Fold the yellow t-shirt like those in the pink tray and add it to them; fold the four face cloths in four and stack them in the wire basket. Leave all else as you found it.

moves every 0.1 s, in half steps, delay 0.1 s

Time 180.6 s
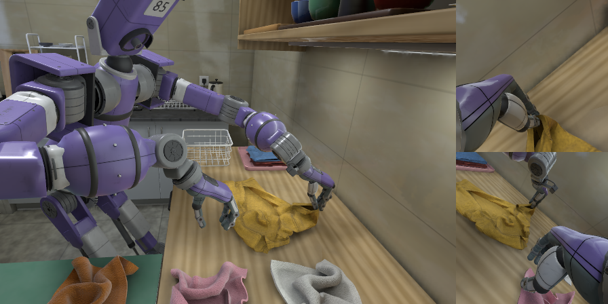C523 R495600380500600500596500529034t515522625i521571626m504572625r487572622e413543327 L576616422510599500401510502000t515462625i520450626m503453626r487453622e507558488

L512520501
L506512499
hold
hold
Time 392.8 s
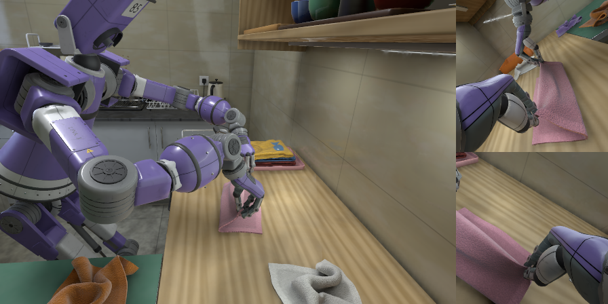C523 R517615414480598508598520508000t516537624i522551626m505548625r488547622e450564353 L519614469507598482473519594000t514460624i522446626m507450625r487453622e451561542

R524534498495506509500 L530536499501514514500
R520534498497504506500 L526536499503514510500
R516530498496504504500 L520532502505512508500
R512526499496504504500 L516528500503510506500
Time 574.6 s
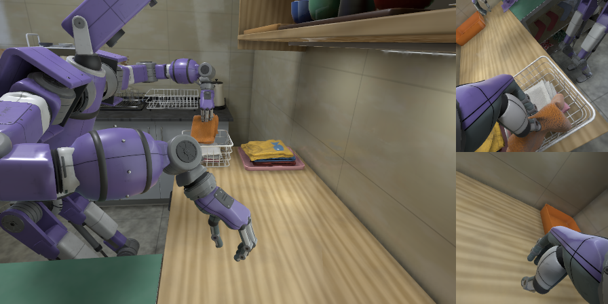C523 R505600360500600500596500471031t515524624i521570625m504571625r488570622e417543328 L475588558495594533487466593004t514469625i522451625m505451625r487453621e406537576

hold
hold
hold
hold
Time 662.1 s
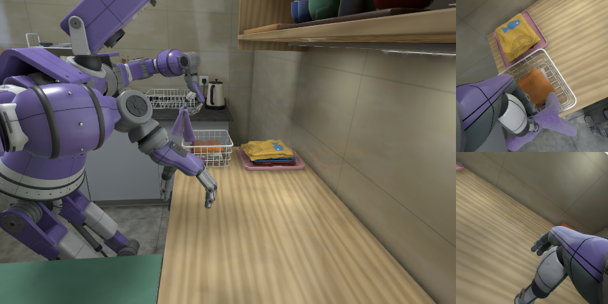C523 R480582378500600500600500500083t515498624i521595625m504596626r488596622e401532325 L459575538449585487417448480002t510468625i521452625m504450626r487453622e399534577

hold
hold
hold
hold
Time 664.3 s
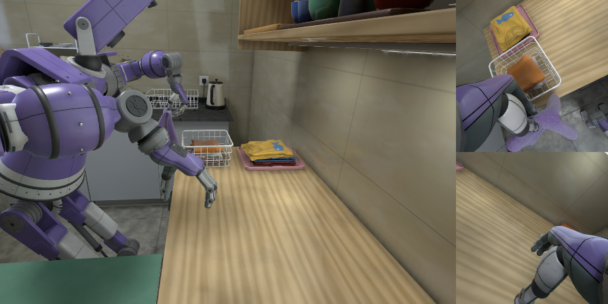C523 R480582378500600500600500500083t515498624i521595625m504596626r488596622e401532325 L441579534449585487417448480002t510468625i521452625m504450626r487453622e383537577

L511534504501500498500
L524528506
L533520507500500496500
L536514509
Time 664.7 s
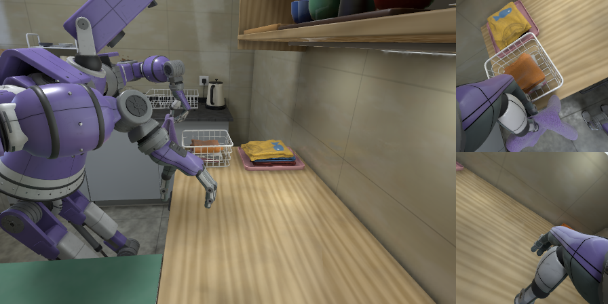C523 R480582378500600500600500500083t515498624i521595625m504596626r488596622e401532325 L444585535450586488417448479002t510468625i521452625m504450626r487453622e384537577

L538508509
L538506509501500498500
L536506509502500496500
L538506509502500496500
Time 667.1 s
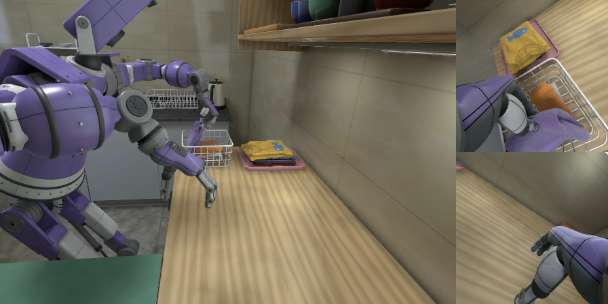C523 R480582378500600500600500500083t515498624i521595625m504596626r488596622e401531325 L476593543462592490411461478002t510468624i521452625m504449626r487453622e405535576

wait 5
L504502500501500498500
L508504502
L511506501501500498500
L514508503502500496500
L516512504501500494500
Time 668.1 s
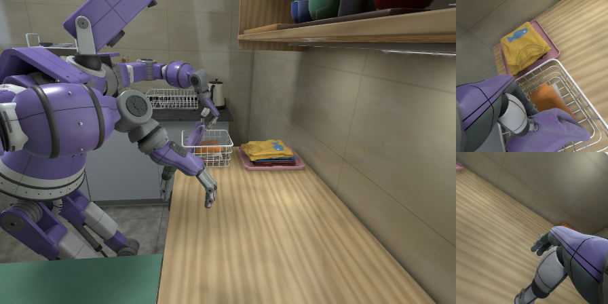C523 R480582378500600500600500500083t515498624i521595625m504596626r488596622e401531325 L478594543463593491410462478002t510468624i521452625m504449626r487453622e406535576

L518514505502500492500
L518514505502500492500
L519514503502500492500
L517514502501500489500
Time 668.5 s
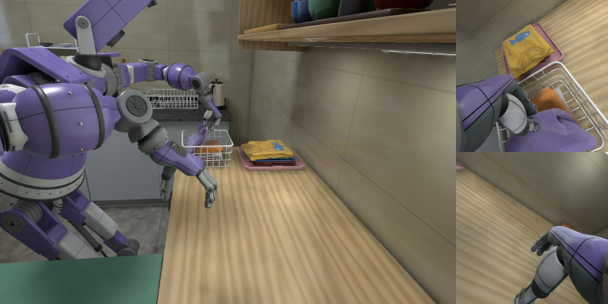C523 R480582378500600500600500500083t515498624i521595625m504596626r488596622e401531325 L481597544468594492408467478002t510468624i521452625m504449626r487453622e407535576

L516516504502500488500
L515518506503500486500
L514518503503500486500
L512518502503498486500t511455477
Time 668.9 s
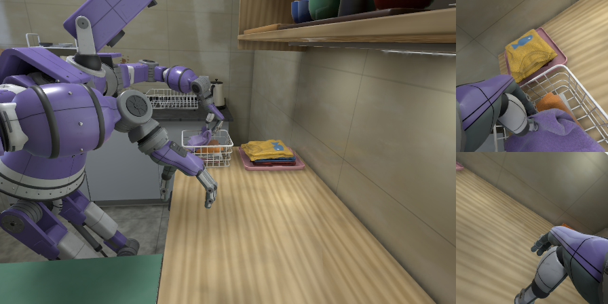C523 R480582378500600500600500500083t515498624i521595625m504596626r488596622e401531325 L485600545475597494406475477002t510468624i521452625m504449626r487453622e407536576

L510520503503498486500
L508520502503500486500
L506516501502500488500
L504512502503500490500
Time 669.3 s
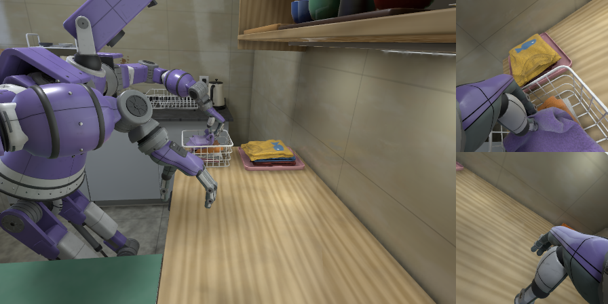C523 R480582378500600500600500500083t515498624i521595625m504596626r488596622e401531325 L488604546485599496404485476002t510467624i521451625m504448627r487453622e406537576

L504508502502500492500
L502506501
hold
hold
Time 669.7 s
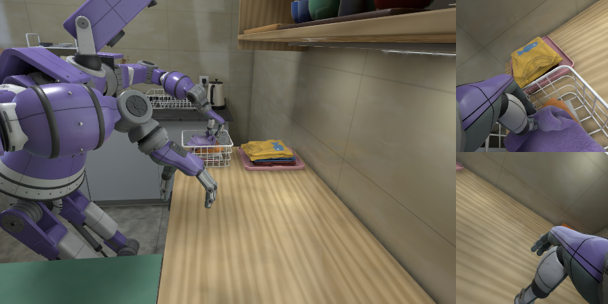C523 R480582378500600500600500500083t515498624i521595625m504596626r488596622e401531325 L489606546491600497403490476002t510467624i521451625m504448627r487452622e405538576

hold
L496494498499500502500
L495490497
L492486498500500504500
L490484497499500506500
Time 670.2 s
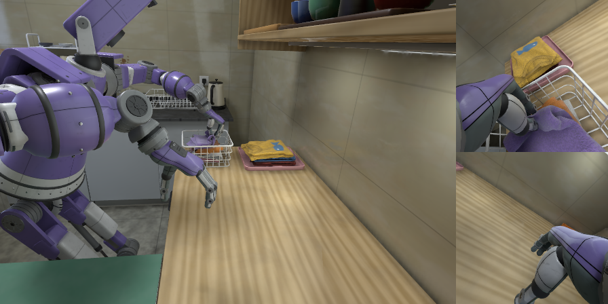C523 R480582378500600500600500500083t515498624i521595625m504596626r488596622e401531325 L488605546489599497404489476002t510467624i521451625m504448627r487452622e404537576

L489480496499500506500
L488476498499500506500
L486474497498500508500
L486472497498500508500
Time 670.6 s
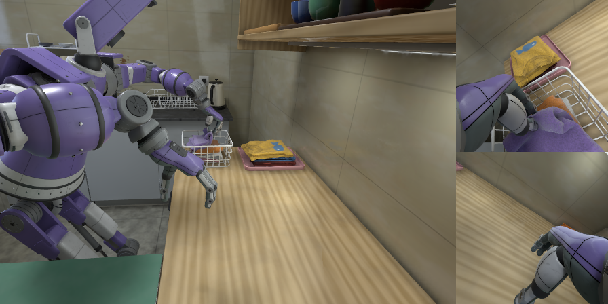C523 R480582378500600500600500500083t515498624i521595625m504596626r488596622e401531325 L486601545485599497404485476002t510467624i521451625m504448627r487452622e403537577

L484468496
L480466496
L478464495501500498500
L476460494500500496500
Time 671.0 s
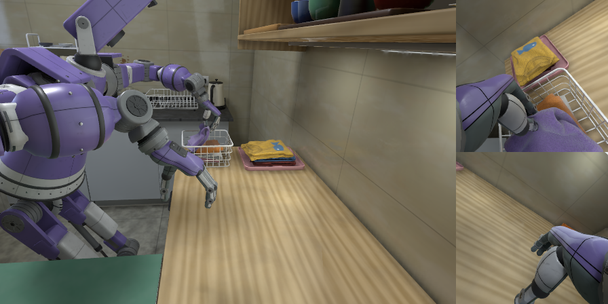C523 R480582378500600500600500500083t515498624i521595625m504596626r488596622e401531325 L481594544482598496405482476002t510467624i521451625m504448627r487452622e399536577

L478454495500502496500
L483452498501502494500
L490448497502508492500
L495446497502514492500
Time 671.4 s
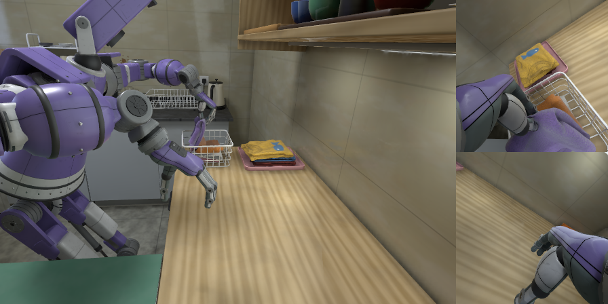C523 R480582378500600500600500500083t515498624i521595625m504596626r488596622e401531325 L477584543487599497404486477002t510467624i521451625m504448627r487452622e394535577

L496446500501516489500
L497450501501518489500
L499462497500524488500
L504480497497528489500
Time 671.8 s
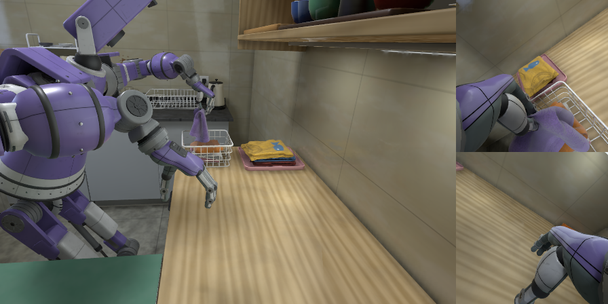C523 R480582378500600500600500500083t515498624i521595625m504596626r488596622e401531325 L477574543493600499401493488002t510467624i521451625m504448627r487452622e391535577

L509488496497530489500
L514492496497530489500
L518492492497530489500
L522494489496530491500
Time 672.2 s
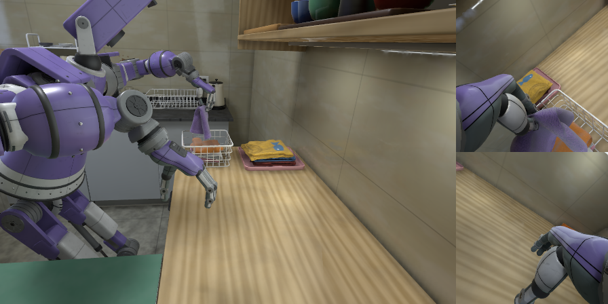C523 R480582378500600500600500500083t515498624i521595625m504596626r488596622e401531325 L479570542502600498401502512003t511466624i521450626m504448627r487453622e387535577

L526494487496530491500
L527496488499530490500
L526496487499530490500
L522496485496530491500
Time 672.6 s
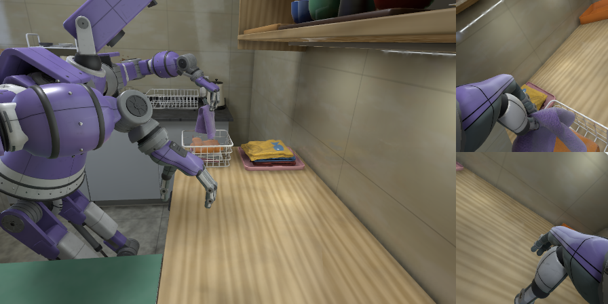C523 R480582378500600500600500500083t515498624i521595625m504596626r488596622e401531325 L484569540507600495405508531003t512466624i521450626m504448627r487453622e390535577

L520498484496530491500
L519498483497532489500
L514498483497532489500
L510498482496530491500
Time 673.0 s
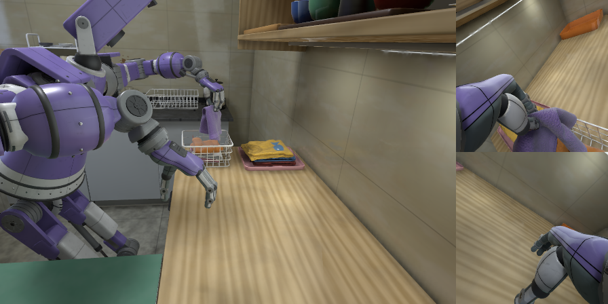C523 R480582378500600500600500500083t515498624i521595625m504596626r488596622e401531325 L489569536512599491416515551003t513466625i521449626m504448627r487453622e394534577

L503500479493530492500
L498502474491530491500i496528485
L497502469489530492500
L496504461488530493500
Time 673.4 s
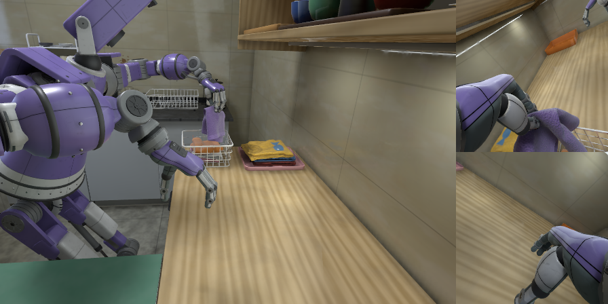C523 R480582378500600500600500500083t515498624i521595625m504596626r488596622e401531325 L490569531516597483430523568002t514465625i522448626m504448627r487453622e397535577

L496504457488530493500m501517490
L495506454489530492500
L494508453489528492500e526496498
L495508454489528494500e528494499
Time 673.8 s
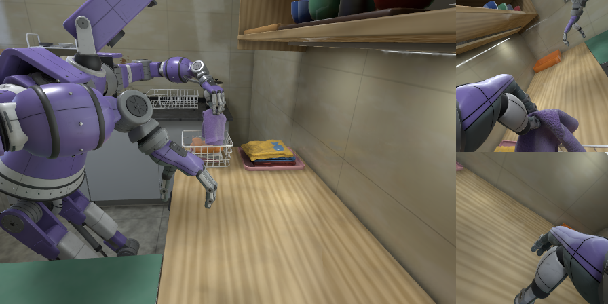C523 R480582378500600500600500500083t515498624i521595625m504596626r488596622e401531325 L489569522516594471448533579002t514465625i522448626m504448627r487453622e401535577

L495506459489528494500
L497510464489526494500
L498508474489524494500
L498510478491522495500
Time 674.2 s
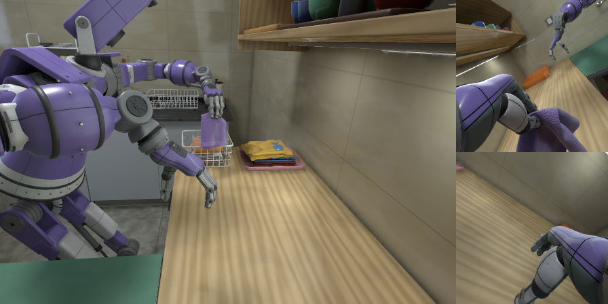C523 R480582378500600500600500500083t515498624i521595625m504596626r488596622e401531325 L488571512514591461466541585002t515465625i522448626m504448627r487453622e407535576

L501514482493516496500
L500522484495510497500
L500526488
L500526491
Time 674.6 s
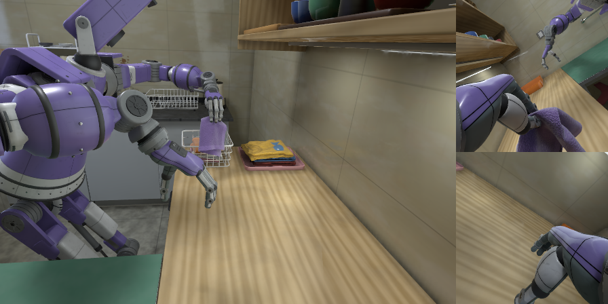C523 R480582378500600500600500500083t515498624i521595625m504596626r488596622e401531325 L488575508511588454478547586002t516465625i522448626m504448627r487453622e412536575

L500524496
L502520496498500499500
L503518499
L503514499
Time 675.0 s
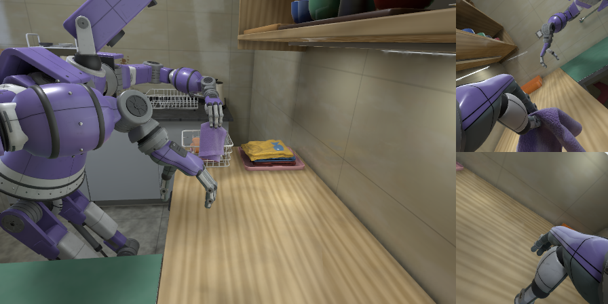C523 R480582378500600500600500500083t515498624i521595625m504596626r488596622e401531325 L488579506511588454479548585002t516465625i522448626m504448627r487453622e413538575

L500508500
hold
hold
L500500500
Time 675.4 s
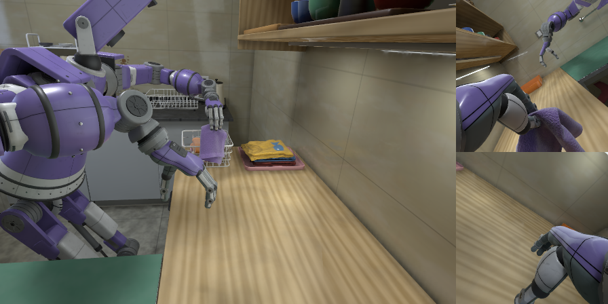C523 R480582378500600500600500500083t515498624i521595625m504596626r488596622e401531325 L488581506512588454479548585002t516465625i522448626m504448627r487453622e413538574

hold
hold
hold
hold
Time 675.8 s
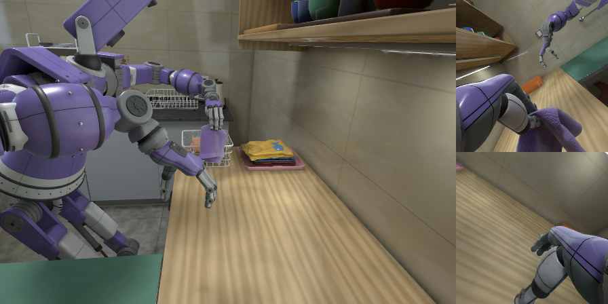C523 R480582378500600500600500500083t515498624i521595625m504596626r488596622e401531325 L488581506512588454479548585002t516465625i522448626m504448627r487453622e413538574

hold
hold
hold
hold
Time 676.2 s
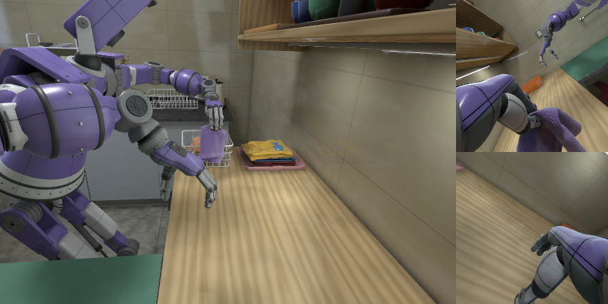C523 R480582378500600500600500500083t515498624i521595625m504596626r488596622e401531325 L488581506512588454479548585002t516465625i522448626m504448627r487453622e413538574

hold
hold
hold
hold
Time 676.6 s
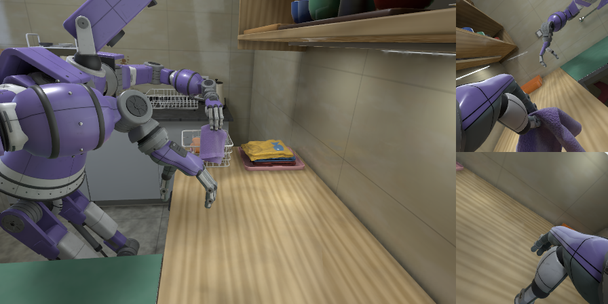C523 R480582378500600500600500500083t515498624i521595625m504596626r488596622e401531325 L488581506512588454479548585002t516465625i522448626m504448627r487453622e413538574

L499502502
L499506506
L497510510
L497510514
L496512516
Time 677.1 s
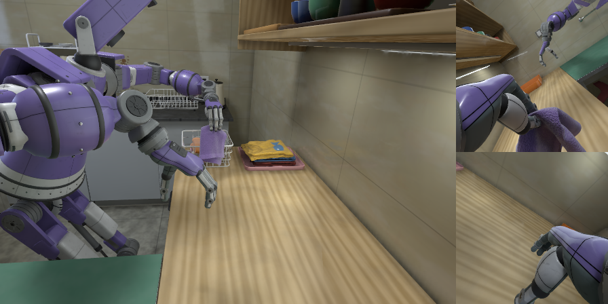C523 R480582378500600500600500500083t515498624i521595625m504596626r488596622e401531325 L488583508512588454479548585002t516465625i522448626m504448627r487453622e413538575

L497512519
L495512522
L493510526
L493510530
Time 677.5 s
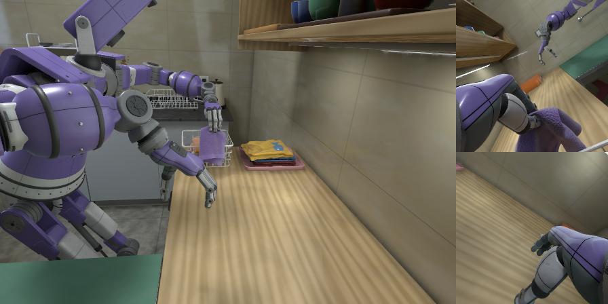C523 R480582378500600500600500500083t515498624i521595625m504596626r488596622e401531325 L487585513512588454479548585002t516465625i522448626m504448627r487453622e410539575

L492508535502500501500
L491506536
L491504536503502499500
L491504534
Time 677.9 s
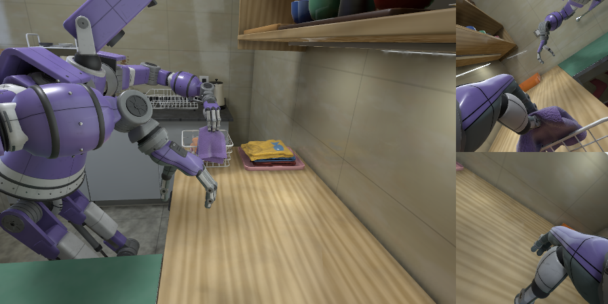C523 R480582378500600500600500500083t515498624i521595625m504596626r488596622e401531325 L485587520511588454479547586002t516465625i522448626m504448627r487453622e408539576

L491506534504500502500
L491508534504500502500
L492508535504500502500
L492508535504500500500
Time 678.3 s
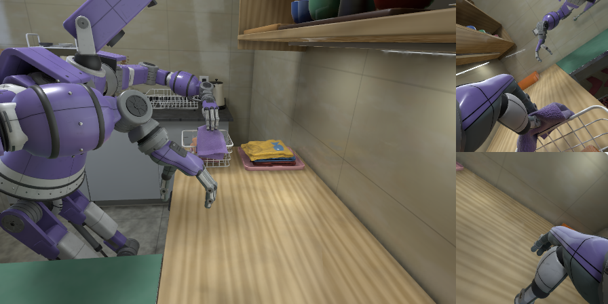C523 R480582378500600500600500500083t515498624i521595625m504596626r488596622e401531325 L483588527511589456479545587002t516465625i522448626m504448627r487453622e406539576

L492508535504500500500
L492510535504500500500
L491510534505500503500
L491512534508500502500
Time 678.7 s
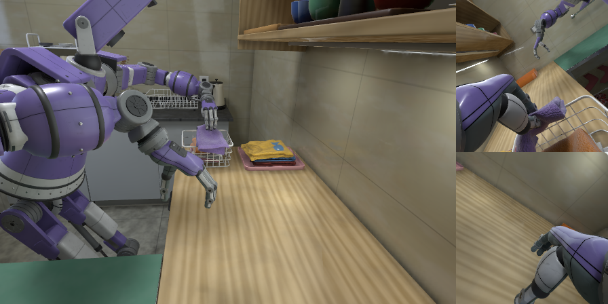C523 R480582378500600500600500500083t515498624i521595625m504596626r488596622e401531325 L481590535510591460478542588002t516465625i522448626m504448627r487453622e404539576

L492514532508500502500
L493514530506500501500
L493516530508500502500
L493518530508500502500
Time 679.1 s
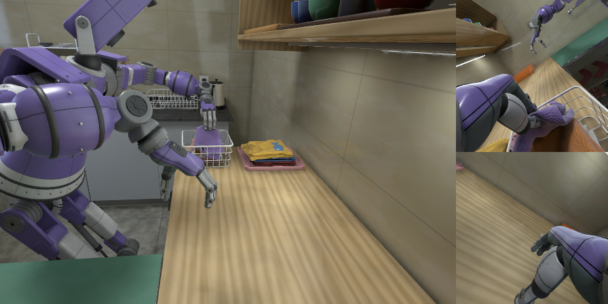C523 R480582378500600500600500500083t515498624i521595625m504596626r488596622e401531325 L480593541509593464478537590002t516465625i522448626m504448627r487453622e403539576

L494518528508500502500
L494520528510502503500
L495522525510502503500
L495524522511500501500
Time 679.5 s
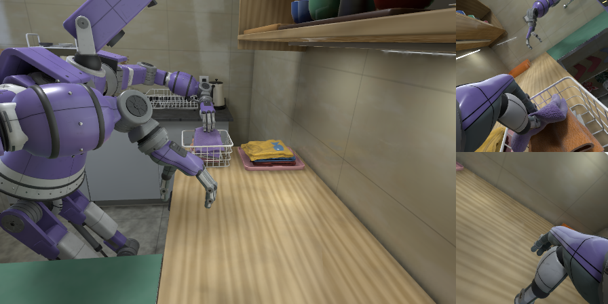C523 R480582378500600500600500500083t515498624i521595625m504596626r488596622e401531325 L478597548507595470477531592002t516465625i522448626m504449627r487453622e403539576

L495524518511500501500
L496522516511500501500
L498518512510500503500e506494501
L497518510510500503500
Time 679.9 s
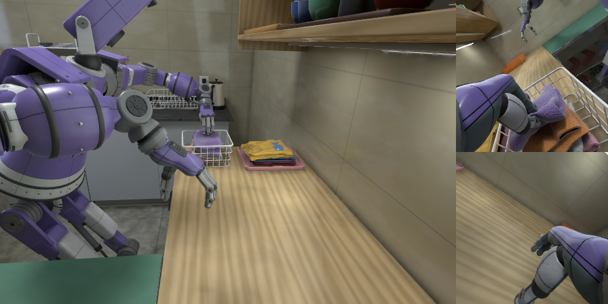C523 R480582378500600500600500500083t515498624i521595625m504596626r488596622e401531325 L477602552506597476477524594002t516465625i522448626m504449627r487453622e404540576

L499514506508500502500
L498512504508500502500
L500510504
hold
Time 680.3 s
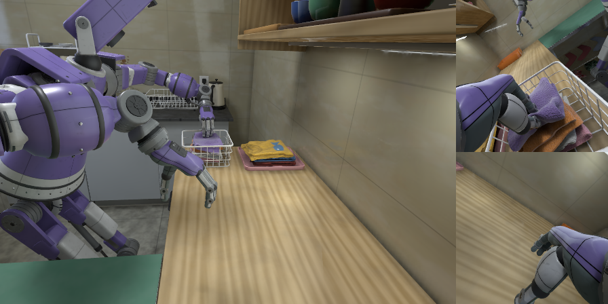C523 R480582378500600500600500500083t515498624i521595625m504596626r488596622e401531325 L477606553504598482477518596002t516466625i522449626m504449627r487453622e405539576

hold
hold
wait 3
L499500502508500502500t504460480i496525487m501514492r500498500
L498498504514500503500t502477491i498511495m500502496r499492500
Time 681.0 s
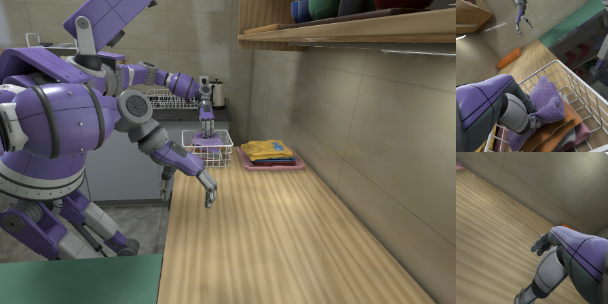C523 R480582378500600500600500500083t515498624i521595625m504596626r488596622e401531325 L477606554504598483477518596002t516466625i522449626m504449627r487453622e405539576

L500496504519500503500t500500498i499490500m500489498r500485501
L500496504520500504500t500510500i499484501m501486500r500482501
L499498506520500504500t500512500i499480500m501484500r501489499
L499498506520500504500t500511500i500488498r500492499
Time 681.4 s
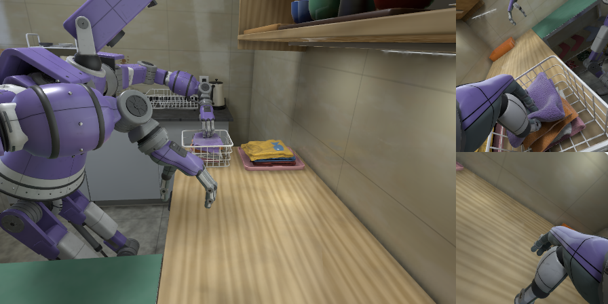C523 R480582378500600500600500500083t515498624i521595625m504596626r488596622e401531325 L476605555501600497476504597019t515470624i521436627m504437626r487436623e404538576

L499498506519500506500t500503500i500497498m500496499
L499498506519500506500i500503499r500497500
L499496506516500504500
L500496504512500502500t500499500m500501500
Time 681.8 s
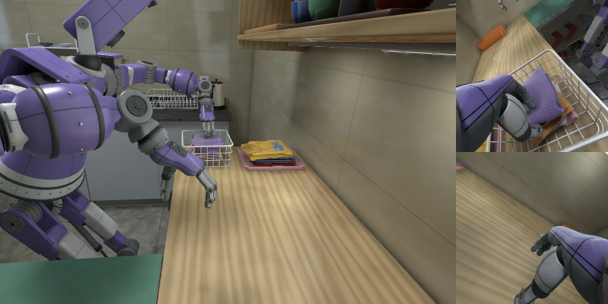C523 R480582378500600500600500500083t515498624i521595625m504596626r488596622e401531325 L476605557497599511476489596031t515476624i521430625m504430625r487431622e404538576

L499498502508500502500
L500498500
hold
L500500500
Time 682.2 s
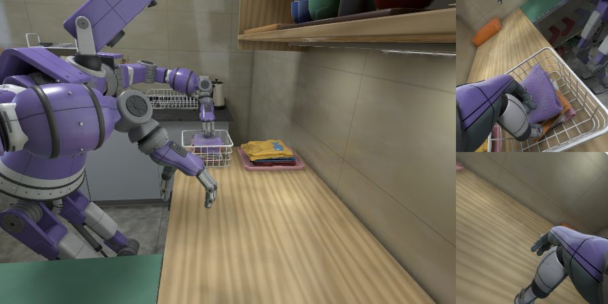C523 R480582378500600500600500500083t515498624i521595625m504596626r488596622e401531325 L476604558496599516476484596030t515476624i521431625m504431625r488431622e404537576

hold
L499498502
L498490504502500501500
L500482504
L500474504504500500500
L498470504
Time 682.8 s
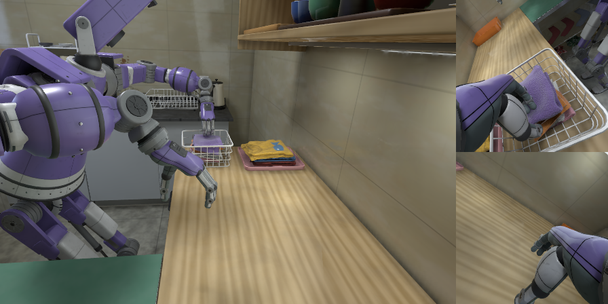C523 R480582378500600500600500500083t515498624i521595625m504596626r488596622e401531325 L476602558496599516476483596030t515476624i521431625m504431625r488431622e404537577

L497466501502500501500
L498466499497500501500
L498466495496500500500
L499466490494500499500
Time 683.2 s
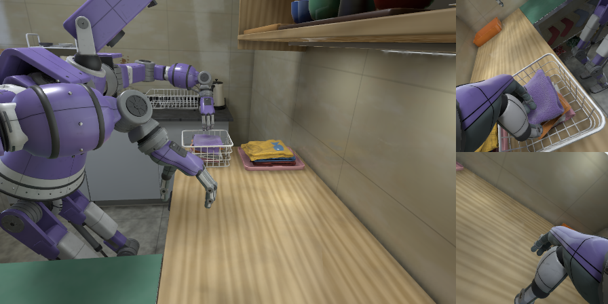C523 R480582378500600500600500500083t515498624i521595625m504596626r488596622e401531325 L475595559496598517477482596030t515476624i521431625m504431625r488431622e403536577

L498468487494500499500
L500470484494500499500
L499474481494500499500
L500478484494500499500
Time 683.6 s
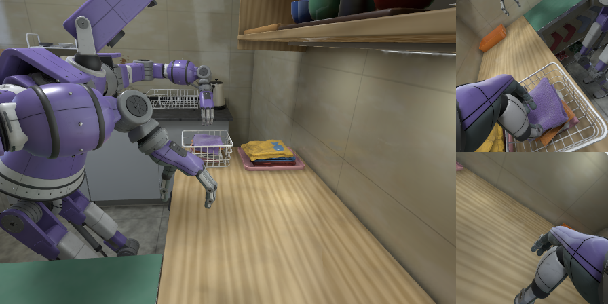C523 R480582378500600500600500500083t515498624i521595625m504596626r488596622e401531325 L475588556497599513476487596030t515476624i521431625m504431625r488431622e402535577

L500484488
L499490493498500499500
hold
hold
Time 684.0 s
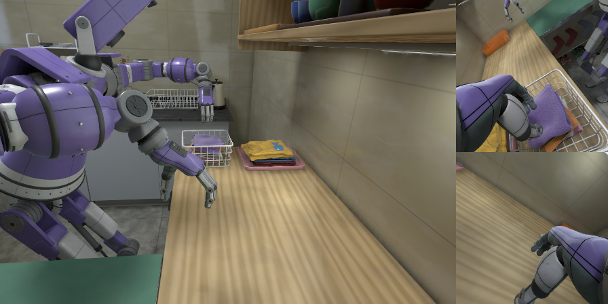C523 R480582378500600500600500500083t515498624i521595625m504596626r488596622e401531325 L475585553498599510476490597030t515476624i521431625m504431625r488431622e401535577

L503502499
L513502498
L525502496
L541502493
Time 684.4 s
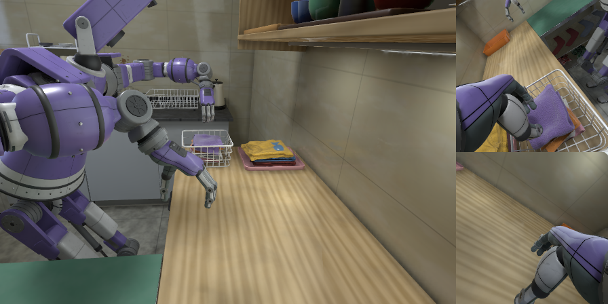C523 R480582378500600500600500500083t515498624i521595625m504596626r488596622e401531325 L476585553498599510476490597030t515476624i521431625m504431625r488431622e402535577

L553504490e553492490
L560504490e558490486
L568504489e565492481
L568504489
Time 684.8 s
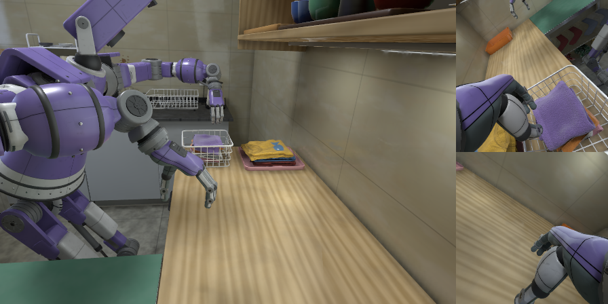C523 R480582378500600500600500500083t515498624i521595625m504596626r488596622e401531325 L488586551497599510476490597030t515476624i521431625m504431625r488431622e413534575

L568504489
L568504489
L566504488
L564504487
